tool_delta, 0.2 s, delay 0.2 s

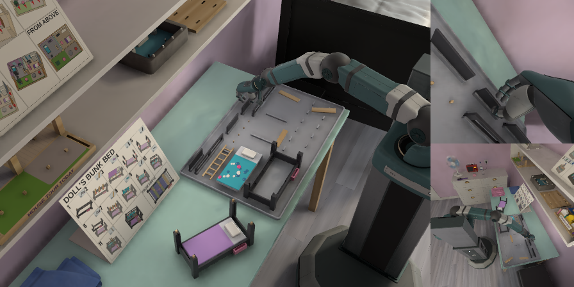R 122 1454 1529, 13 97 22, -86 0 51, 19, tips 15 30 124, 24 64 125, 6 64 125. Base. Camera 1508, -1 75 66, 100 1 0

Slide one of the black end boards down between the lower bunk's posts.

R503500515500500500499t500500500i500500500m500500500
